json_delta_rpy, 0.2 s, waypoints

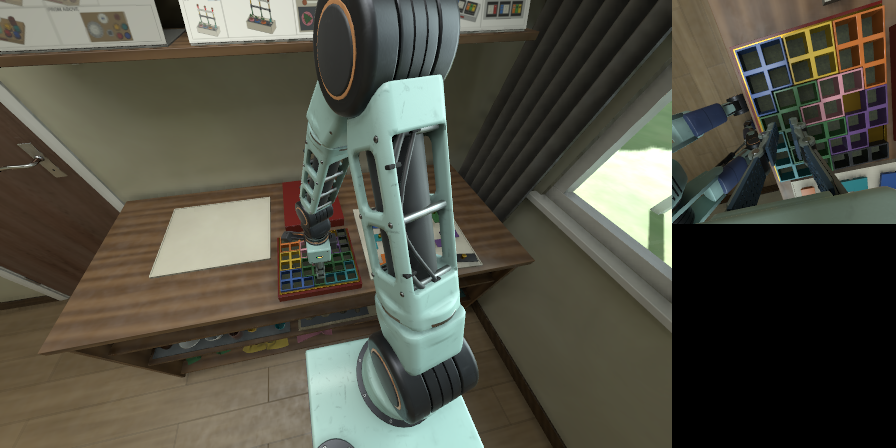R 353 109 84, 1 1 -100, 100 -1 1, 22. Base. Camera -5 122 734, 63 -12 -77, -18 -98 0

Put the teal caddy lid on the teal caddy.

{"arm": {"position": {"x": 21.7, "y": -43.7, "z": 12.6}, "rotation": {"roll": 0.1, "pitch": 0.1, "yaw": -0.1}}}
